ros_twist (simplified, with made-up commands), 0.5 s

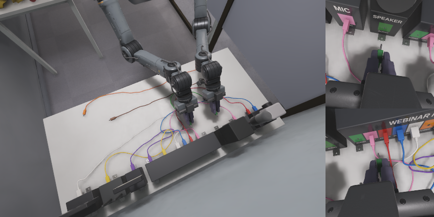R 707 -101 96, 64 -1 -77, -1 -100 1, 11. L 711 46 90, 65 1 -76, 1 -100 0, 11. Base. Camera 821 -308 794, -30 16 -94, 42 91 2

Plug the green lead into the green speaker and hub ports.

right_twist: {linear: {x: 0.042, y: -0.003, z: -0.011}, angular: {x: 0.02, y: 0.01, z: 0.00}}
right_gripper: {position: 0.000}
left_twist: {linear: {x: 0.088, y: -0.006, z: -0.060}, angular: {x: 0.00, y: 0.01, z: 0.00}}
left_gripper: {position: 0.000}
cmd_vel: {linear: {x: 0.000, y: 0.000}, angular: {z: 0.000}}
